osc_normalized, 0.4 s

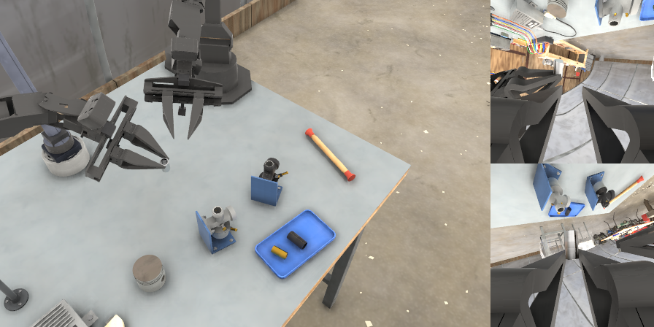R 352 49 223, 76 46 -46, -37 89 28, 15. L 331 117 231, 67 -72 -19, 70 70 -14, 25. Camera 777 -199 748, -44 49 -75, 75 66 -1

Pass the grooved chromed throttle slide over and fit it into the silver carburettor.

[0.197, -0.001, -0.407, -0.310, -0.167, 0.006, 0.85, 0.342, 0.268, -0.080, 0.057, 0.337, 0.203, 0.25]
